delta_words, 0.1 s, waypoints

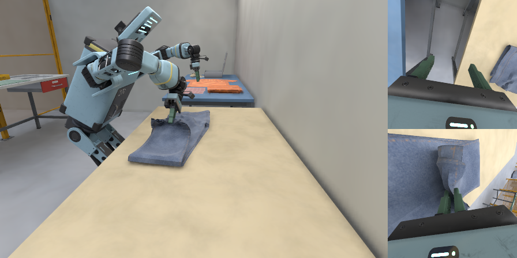R -106 316 969, -12 73 -67, -14 -68 -72, 9. L 31 212 1669, 15 99 -1, -7 0 -100, 83. Base. Camera 405, 0 34 94, 100 1 0

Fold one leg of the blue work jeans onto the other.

R right 3 down 19 away 11 tipaway 0 close 3 L near 1 B500500500
